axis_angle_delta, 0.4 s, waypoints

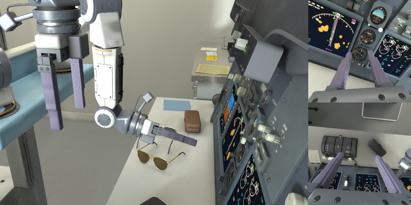R 536 -288 417, 0 0 -100, 0 100 0, 80. L 745 -22 224, 96 1 -26, 13 -88 45, 40. Camera 762 -707 621, -16 91 -38, 98 18 0

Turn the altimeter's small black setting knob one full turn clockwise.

done
